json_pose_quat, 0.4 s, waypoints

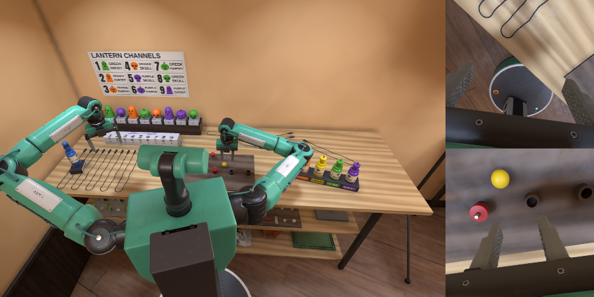R 512 -266 123, -1 -1 -100, -29 -96 1, 44. L 558 309 303, 0 0 -100, 29 -96 0, 110. Base. Camera -415 -48 1010, 74 -15 -65, -22 -97 -2
{"right": {"position": [0.512, -0.266, 0.123], "rotation": [0.005, 0.989, -0.148, -0.002], "gripper": 0.044}, "left": {"position": [0.558, 0.309, 0.303], "rotation": [0.002, 0.989, 0.149, -0.001], "gripper": 0.110}, "base": [0.000, 0.000, 0.000]}

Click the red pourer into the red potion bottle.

{"right": {"position": [0.531, -0.198, 0.082], "rotation": [0.000, 0.990, -0.142, -0.002]}, "left": {"position": [0.558, 0.310, 0.302], "rotation": [0.002, 0.989, 0.147, -0.001]}, "base": [0.000, 0.001, 0.000]}
